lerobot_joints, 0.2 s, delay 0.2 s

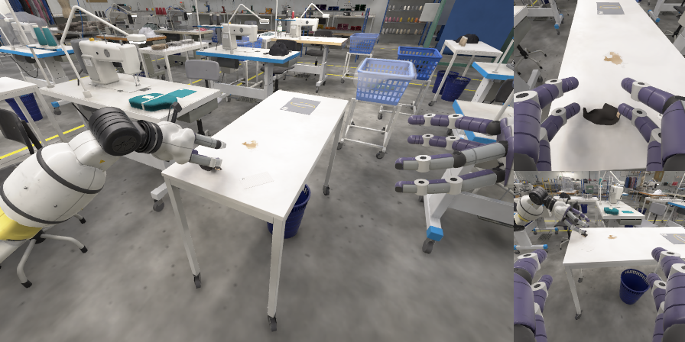R joints 35 55 -5 117 105 -64 63, 695 -317 974, 44 85 -30, 89 -45 4, 202, tips 29 -117 235, 29 116 235, -29 116 235, -29 -116 235. L joints 53 43 -37 115 -133 72 -64, 871 265 837, 76 -34 -56, -41 -91 0, 83, tips 29 55 234, 29 -54 235, -29 -54 234, -29 53 234. Torso joints 387. Camera 172 9 1265, 80 8 -59, 10 -99 0
{"right_j1.pos": 35.1, "right_j2.pos": 54.6, "right_j3.pos": -4.9, "right_j4.pos": 116.8, "right_j5.pos": 105.1, "right_j6.pos": -64.3, "right_j7.pos": 62.9, "right_grip.pos": 100, "right_thumb_x.pos": 29.5, "right_thumb_y.pos": -116.6, "right_thumb_z.pos": 234.6, "right_index_x.pos": 29.5, "right_index_y.pos": 116.4, "right_index_z.pos": 234.7, "right_middle_x.pos": -29.5, "right_middle_y.pos": 116.4, "right_middle_z.pos": 234.7, "right_ring_x.pos": -29.5, "right_ring_y.pos": -116.4, "right_ring_z.pos": 234.7, "left_j1.pos": 53.2, "left_j2.pos": 42.9, "left_j3.pos": -36.5, "left_j4.pos": 115.2, "left_j5.pos": -133.1, "left_j6.pos": 71.8, "left_j7.pos": -63.9, "left_grip.pos": 41, "left_thumb_x.pos": 29.5, "left_thumb_y.pos": 54.8, "left_thumb_z.pos": 234.3, "left_index_x.pos": 29.5, "left_index_y.pos": -53.6, "left_index_z.pos": 234.6, "left_middle_x.pos": -29.5, "left_middle_y.pos": -53.6, "left_middle_z.pos": 234.4, "left_ring_x.pos": -29.5, "left_ring_y.pos": 53.3, "left_ring_z.pos": 234.4, "t1.pos": 386.6}

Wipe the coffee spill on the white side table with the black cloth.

{"right_j1.pos": 35.1, "right_j2.pos": 54.6, "right_j3.pos": -4.9, "right_j4.pos": 116.8, "right_j5.pos": 105.1, "right_j6.pos": -64.3, "right_j7.pos": 62.9, "right_grip.pos": 100, "right_thumb_x.pos": 29.5, "right_thumb_y.pos": -116.6, "right_thumb_z.pos": 234.7, "right_index_x.pos": 29.5, "right_index_y.pos": 116.3, "right_index_z.pos": 234.7, "right_middle_x.pos": -29.5, "right_middle_y.pos": 116.3, "right_middle_z.pos": 234.7, "right_ring_x.pos": -29.5, "right_ring_y.pos": -116.3, "right_ring_z.pos": 234.7, "left_j1.pos": 59.0, "left_j2.pos": 44.8, "left_j3.pos": -34.3, "left_j4.pos": 118.0, "left_j5.pos": -126.6, "left_j6.pos": 78.5, "left_j7.pos": -62.9, "left_grip.pos": 45, "left_thumb_x.pos": 29.5, "left_thumb_y.pos": 57.3, "left_thumb_z.pos": 234.2, "left_index_x.pos": 29.5, "left_index_y.pos": -57.8, "left_index_z.pos": 234.4, "left_middle_x.pos": -29.5, "left_middle_y.pos": -57.7, "left_middle_z.pos": 233.9, "left_ring_x.pos": -29.5, "left_ring_y.pos": 57.4, "left_ring_z.pos": 234.3, "t1.pos": 386.7}
